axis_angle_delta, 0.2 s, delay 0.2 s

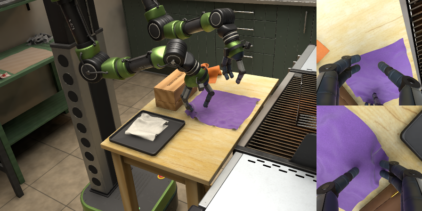R 535 -128 31, -1 -1 -100, -76 -65 1, 42, tips 0 -30 145, 12 29 146, -12 29 146. L 619 42 77, 0 0 -100, 82 -57 0, 36, tips 0 27 146, 12 -26 147, -12 -26 147. Base. Camera 985 -1120 687, -46 73 -51, 87 47 -11

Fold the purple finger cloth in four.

right position: 0.0 0.0 -1.5; rotation: 0.45 -0.88 0.12 1.1; gripper: 4.2; thumb: 0.0 0.0 0.0; index: 0.0 0.0 0.0; middle: 0.0 0.0 0.0
left position: 0.0 0.0 0.0; gripper: 3.5; thumb: 0.0 0.0 0.0; index: 0.0 0.0 0.0; middle: 0.0 0.0 0.0
base: 0.0 0.0 0.0
